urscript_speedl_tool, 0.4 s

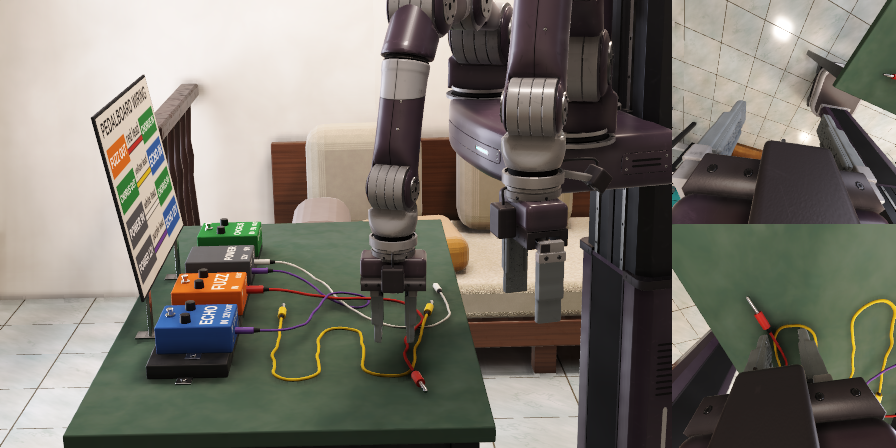R 67 623 1535, -1 100 1, -100 -1 8, 36. L 213 454 1216, 0 100 0, -20 0 98, 94. Base. Camera 703, -1 28 96, 100 3 0

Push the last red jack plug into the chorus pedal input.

speedl(in_tool([0.037, -0.079, 0.009, -0.01, -0.01, -0.53]), a=5) # right
rq_move(145) # right
speedl(in_tool([-0.001, 0.000, 0.000, 0.00, 0.00, 0.00]), a=5) # left
rq_move(0) # left
set_base([0.000, 0.000, 0.000])
